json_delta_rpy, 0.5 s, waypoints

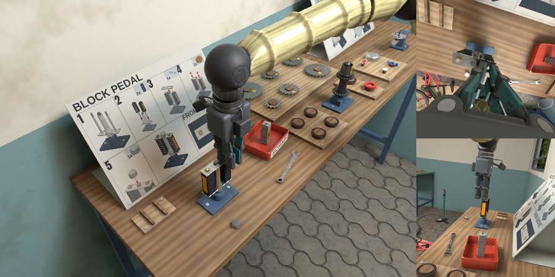R 700 -199 147, 0 0 -100, -45 -89 0, 9. Camera 525 294 667, 31 -68 -66, -93 -37 -6

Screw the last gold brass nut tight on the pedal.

{"arm": {"position": {"x": 0.0, "y": 0.1, "z": 2.0}, "rotation": {"roll": 0.0, "pitch": 0.0, "yaw": 1.6}, "grip": 0.17}}
